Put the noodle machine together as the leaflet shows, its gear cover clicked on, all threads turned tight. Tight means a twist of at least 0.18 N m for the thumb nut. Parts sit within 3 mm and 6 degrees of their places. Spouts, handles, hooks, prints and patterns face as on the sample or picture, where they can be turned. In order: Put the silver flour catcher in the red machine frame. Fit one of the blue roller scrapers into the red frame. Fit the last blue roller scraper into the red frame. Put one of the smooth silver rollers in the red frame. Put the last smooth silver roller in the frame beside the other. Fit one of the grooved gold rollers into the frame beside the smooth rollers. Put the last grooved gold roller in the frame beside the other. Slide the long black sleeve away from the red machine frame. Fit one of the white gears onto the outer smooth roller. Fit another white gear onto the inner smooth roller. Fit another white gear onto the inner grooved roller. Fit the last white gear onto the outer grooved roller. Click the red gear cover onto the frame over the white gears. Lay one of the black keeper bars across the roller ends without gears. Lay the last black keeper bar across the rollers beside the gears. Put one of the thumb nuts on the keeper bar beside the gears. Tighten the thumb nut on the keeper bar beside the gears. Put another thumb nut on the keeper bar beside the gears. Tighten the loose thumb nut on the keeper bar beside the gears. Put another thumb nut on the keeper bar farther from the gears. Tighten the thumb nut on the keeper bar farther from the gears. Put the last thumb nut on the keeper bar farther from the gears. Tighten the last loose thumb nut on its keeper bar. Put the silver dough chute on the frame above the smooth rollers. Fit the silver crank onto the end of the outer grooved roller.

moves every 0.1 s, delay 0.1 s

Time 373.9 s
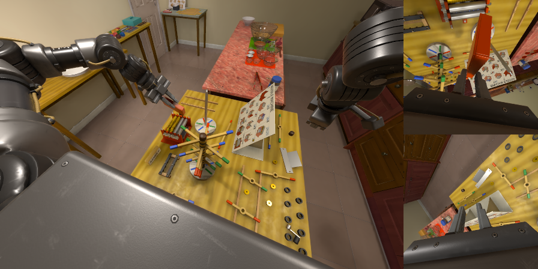C554 R603585327543586527440550437026e612493274 L472608374558581502549463579020e384540334 E522554

L479543494481493495500
L480543495481493496500
L482541495482494497500
L485538495484494498500
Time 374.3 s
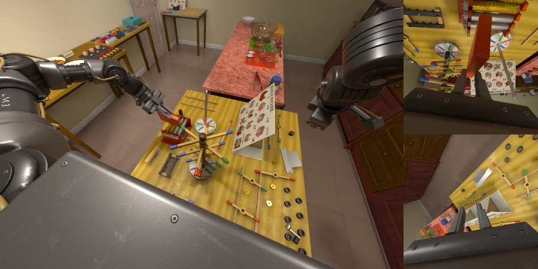C554 R603585327542586527440550437026e612493274 L464625371564576487540482590020e382547333 E522554

L489534496486495499500
L493530497488496499500
L497525498492498499500
L499521499
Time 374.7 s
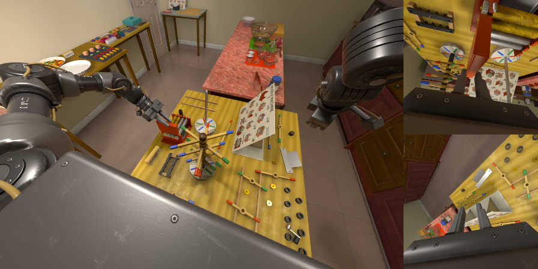C554 R603585327543586527440550437026e612493274 L460639370567571477533499594020e386556336 E522554

L500512499
L500505500
hold
hold
